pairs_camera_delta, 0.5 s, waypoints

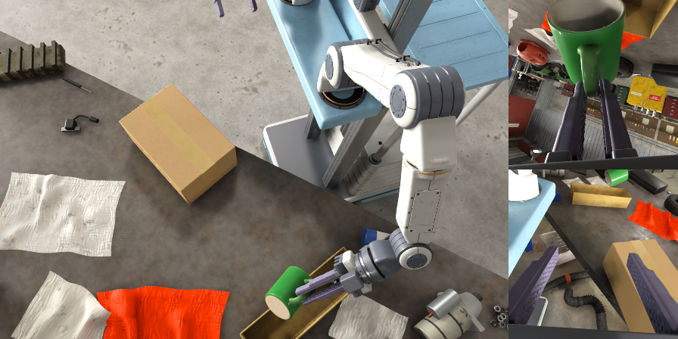R -43 -415 922, 26 96 10, -92 28 -28, 80. L 109 273 773, -79 50 35, 56 83 6, 14. Camera 1066, 0 -37 -93

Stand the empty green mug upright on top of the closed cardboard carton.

R: position x=+0 y=+0 z=+0 | L: position x=-80 y=-117 z=+33 rotation rx=+34.7 ry=-4.8 rz=-14.2 grip=-14
